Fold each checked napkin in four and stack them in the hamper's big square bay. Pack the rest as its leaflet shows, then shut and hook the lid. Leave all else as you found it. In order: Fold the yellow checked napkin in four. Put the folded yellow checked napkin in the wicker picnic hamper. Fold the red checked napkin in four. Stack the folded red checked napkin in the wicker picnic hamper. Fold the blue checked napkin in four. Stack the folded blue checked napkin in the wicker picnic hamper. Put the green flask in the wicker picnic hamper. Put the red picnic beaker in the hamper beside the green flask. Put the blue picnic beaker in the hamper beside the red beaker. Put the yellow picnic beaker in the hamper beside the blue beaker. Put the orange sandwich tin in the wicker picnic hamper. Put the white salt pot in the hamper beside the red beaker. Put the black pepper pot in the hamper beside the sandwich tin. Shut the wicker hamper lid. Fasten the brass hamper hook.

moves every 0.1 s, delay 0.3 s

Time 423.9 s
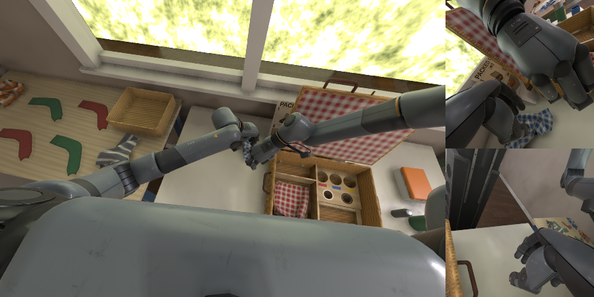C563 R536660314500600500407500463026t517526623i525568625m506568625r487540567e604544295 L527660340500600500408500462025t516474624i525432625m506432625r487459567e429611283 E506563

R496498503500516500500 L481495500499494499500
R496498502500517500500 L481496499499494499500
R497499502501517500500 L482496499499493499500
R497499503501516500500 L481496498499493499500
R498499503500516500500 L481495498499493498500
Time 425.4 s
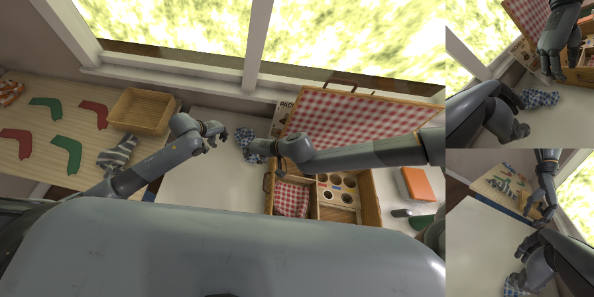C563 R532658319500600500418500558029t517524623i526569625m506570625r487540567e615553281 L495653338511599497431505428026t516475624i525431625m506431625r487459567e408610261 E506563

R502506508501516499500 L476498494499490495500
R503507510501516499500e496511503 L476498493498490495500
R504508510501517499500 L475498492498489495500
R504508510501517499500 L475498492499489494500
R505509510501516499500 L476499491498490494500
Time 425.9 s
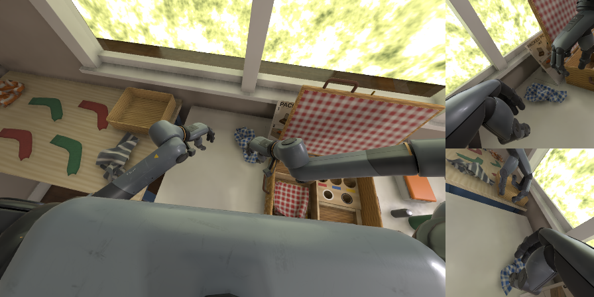C563 R533660323502600500441501580029t517524623i526569625m506570625r487540567e616560279 L482652335521598497447509416026t516475624i525431625m506431625r487459567e402608247 E506563

R504510511501516499500 L477499490498490495500
R505511511501517499500 L477500490498489495500
R505511510501517499500e490513506 L477500491498489495500
R505512509501517498500e490513506 L478500490498489495500
R504512509501516498500 L480500490499490494500
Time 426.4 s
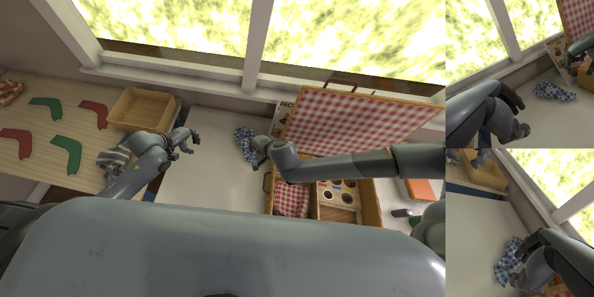C563 R535664328503600501466500594029t517524623i526569625m506570625r487540567e613567280 L470651331531595499464510407026t516475624i525431625m506431625r487459567e399604231 E506563

R505514507500514499500 L481500490500490493500
R506515507500512499500 L482501489500490491500
R506517507500512498500 L482501489501489490500
R506520506500512498500 L482501489501489490500
R507522506500511498500e487514503 L483501488501490490500
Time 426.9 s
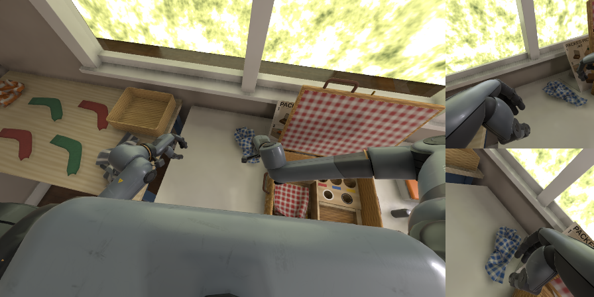C563 R538672334506600500499500600029t517524623i526569625m506570625r487540567e608575282 L458650325542590504487511402027t516475624i525431625m506431625r487459567e401599216 E506563

R508523506500511498500e486514503 L483501488501490490500
R508525506500512498500e485517501 L484501488501489490500
R509527505500512499500e485519499 L485501487501489490500
R509528504500511499500e484518498 L486501486501490489500
R509527504500510498500e483517499 L487501488501491490500
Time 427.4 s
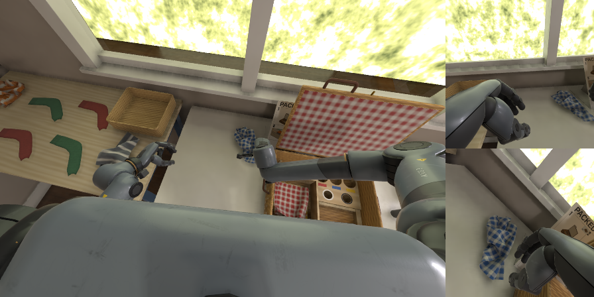C563 R542683337509600498521500598029t517524623i526569625m506570625r487540567e601584283 L448651319557580516509513401027t516475624i525431625m506431625r487459567e403592203 E506563

R505517502500507499500 L491501493501494494500
hold
hold
hold
hold
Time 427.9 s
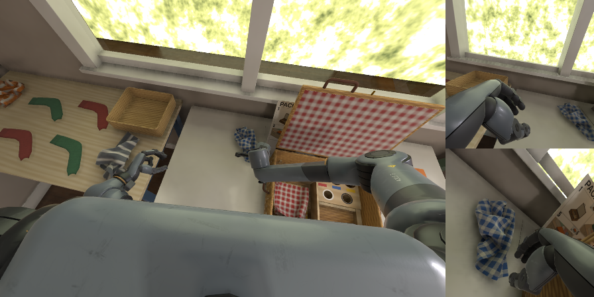C563 R546697340511599495540500592029t517524623i526569625m506570625r487540567e593593283 L441650314566569528528512405027t516475624i525431625m506431625r487459567e403584196 E506563

hold
R500508503502497500500t500501500m500499500
R501516506503494500500t500507499i500497499m500497499r500500499
R501517505503492501500t500502500i500499500m500499500r500499500
R501513503503493501500t500507499i500496500m500497499r500500499
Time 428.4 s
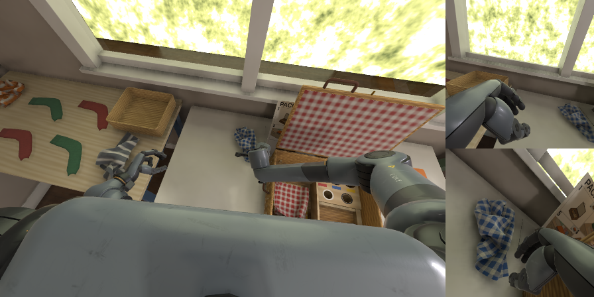C563 R546697339511599495540500592029t517524623i526569625m506570625r487540567e593593283 L441651313566569528528512405027t516475624i525431625m506431625r487459567e403584196 E506563

R501510501502496501500t500499500i500501500m500500501r500500501
R500509500t500497501
R499507500t500496501i500502500
R499506500
R499504500
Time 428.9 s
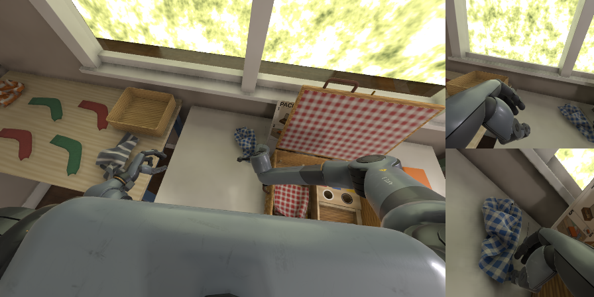C563 R546704342510600501530496595021t517530623i525566624m506567624r487540566e590596281 L441651313566569528528512405027t516475624i525431625m506431625r487459567e403584196 E506563

R499503500
hold
hold
hold
Rt501501500i500499500m500498499
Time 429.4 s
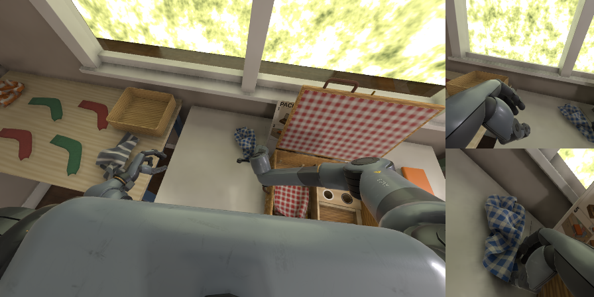C563 R546707342510600501530496595026t516526623i525569624m506568625r487540567e588598281 L441651314566569528528512405027t516475624i525431625m506431625r487459567e403584196 E506563

R500501499t501505499m500497499r500500499
Rt502513497i500495499m500493498r500500497
Rt502521494i499491498m500490497
Rt502521493i499490497m500490496r500500497
Rt501513496r500500497
Rt500499501i500499500m500499500r500500497
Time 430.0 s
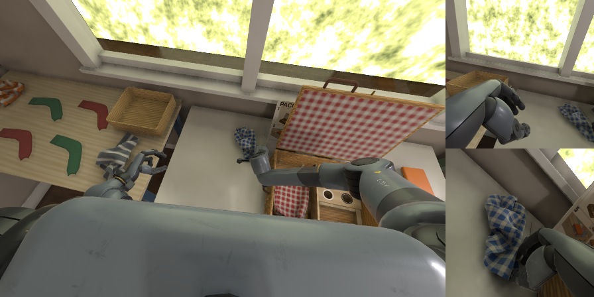C563 R546707341510600501530496595014t517534622i525565624m506563623r487540565e588598281 L441651314566569528528512405027t516475624i525431625m506431625r487459567e403584196 E506563

R501500500t498483506i501507503m500507504r500500504
Rt499489504i500505502m500504503r500500504
Rt499489504i500503502m500504503r500500504
Rt500498501i500501500m500501500
Rt501506499i500497499m500497499r500500499
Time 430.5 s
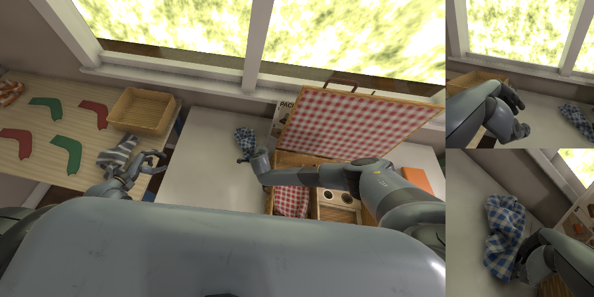C563 R546707342510600501530496595006t517539621i525563624m506559623r487540564e588598281 L441651314566569528528512405027t516475624i525431625m506431625r487459567e403584196 E506563

R501500499t501515496i499493498m500493497r500500497
Rt502516494i499492498m500492497
R500500500t501511496r500500497
Rt500502500i500498500m500499500r500500497
Rt499488504i500500502m500504503r500500504
Rt499493503i500502501m500503502r500500504
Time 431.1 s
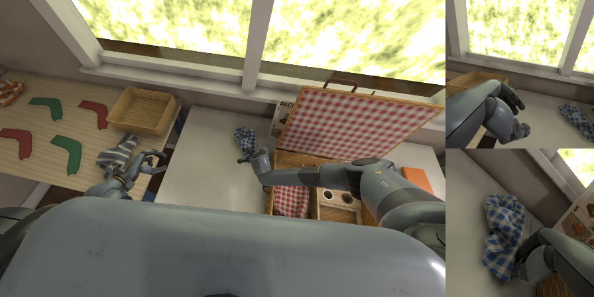C563 R546707341510600501530496595000t518546620i525558623m506555622r487540564e589598281 L441651313566569528528512405027t516475624i525431625m506431625r487459567e403584196 E506563

Rt499492503i500501501m500502502r500500504
R501500500t500500501i500496500m500497500
Rt500503501i500496501m500496501
Ri500495500m500496500
Rt500504500i499494500m500495500
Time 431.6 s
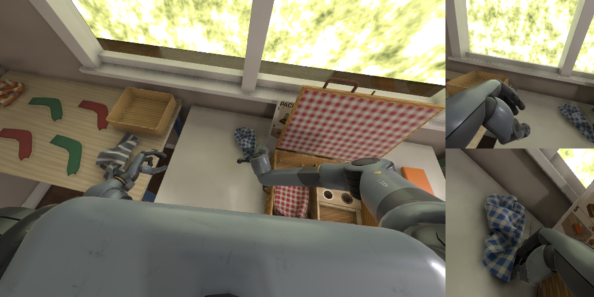C563 R546707341510600501530496595003t517539623i525559624m506557624r487540566e589598281 L441651314566569528528512405027t516475624i525431625m506431625r487459567e403584196 E506563

Rt500505500i499494499m500495500
Rt500505500i499493499m500495500
Rt501508497i499494498m500497498
R501501500t503522491i499486495m500490494r500500498
Rt505535483i498480491m500484490r500500497
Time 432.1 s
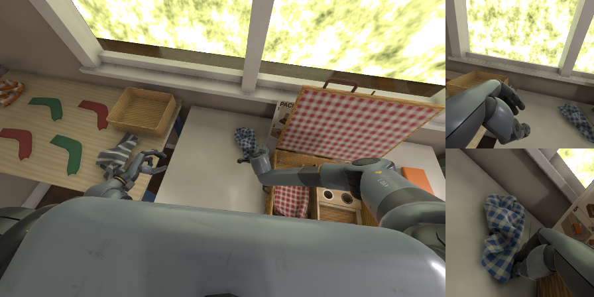C563 R546707342510600501530496595000t517542624i524552625m506551625r487540566e589598281 L441651314566569528528512405027t516475624i525431625m506431625r487459567e403584196 E506563

Rt506537480i498480490m500483490
Rt507536481r500500497
Rm500485491r500500497
hold
Rr500500497
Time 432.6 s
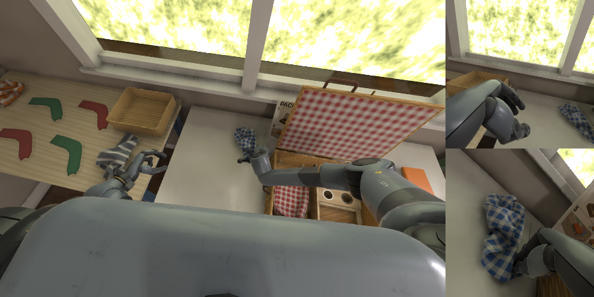C563 R547707341510600501530496595000t515544624i524550625m506548624r487540564e589598281 L441651314566569528528512405027t516475624i525431625m506431625r487459567e403584196 E506563

hold
Rr500501497
hold
R500499500500499500500i498481492
R500494500500496500500t505525488i499487494m500491494r500500501e505493504
R500489500500493500500t502505496i500499498m500503498r500499506e510488505
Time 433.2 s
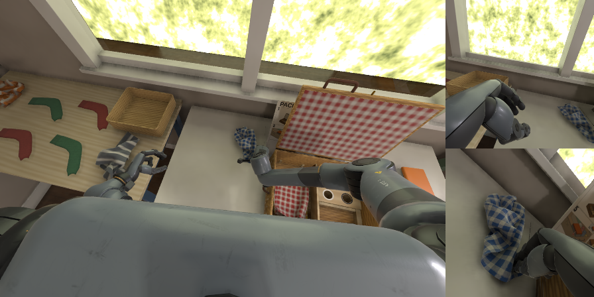C563 R547707341510600501530496595000t515544624i524550625m506548624r487540559e589598281 L441651314566569528528512405027t516475624i525431625m506431625r487459567e403584196 E506563

R499487500499491501500t501491500i501509501m500511501
R498488499499490501500t501497500i500501499m500502501r500500506
R497489500499488501500t501493501i500504500m500505501r500500504
R496490500499486502500t500490500i501508499m500508500
R494490500499485502500t500486500i501514500m500514500
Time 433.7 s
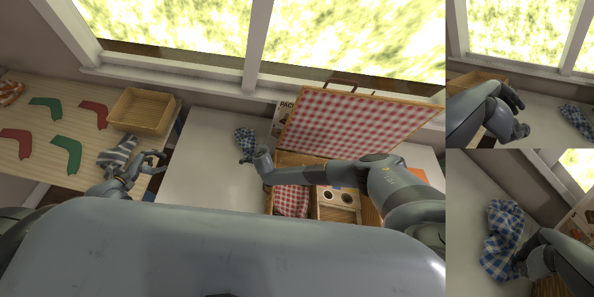C563 R546703341509600502521497598000t516543623i524554625m506553623r487540562e592594282 L441651313566569528528512405027t516475624i525431625m506431625r487459567e403584196 E506563

R492491500499484502500e508487505
R491492499498484502500t500493500e506487506
R490492500498484503500e505489504
R490493500499485503500e504491503
R490494499499485502500
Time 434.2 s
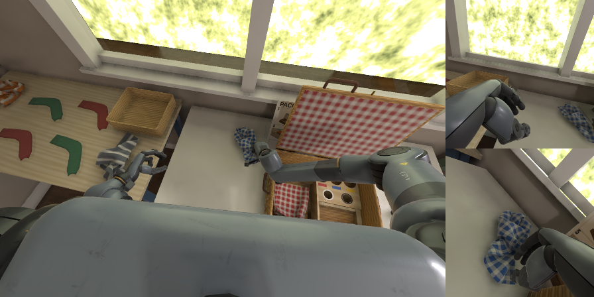C563 R543698341506600502494498600023t517528623i525567625m506567625r487540566e598587283 L441651314566569528528512405027t516475624i525431625m506431625r487459567e403584196 E506563

R490496499499484502500
R491497501499484502500
R492499500498485501500
R492500500498486500500
R491501500499486499500
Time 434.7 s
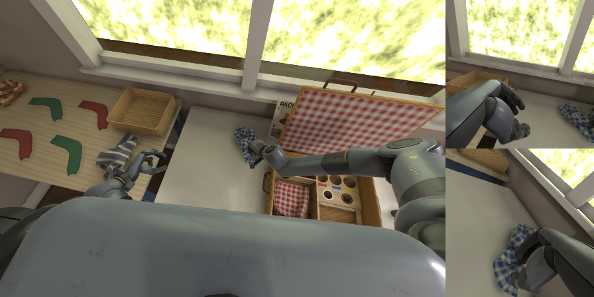C563 R538694341501600501465500594027t517525623i525569625m506569625r487540566e600583285 L441651314566569528528512405027t516475624i525431625m506431625r487459567e403584196 E506563

R491502500499486499500
R492502500498487499500
R492503500498486499500
R492503500499486499500
R492504500499486499500
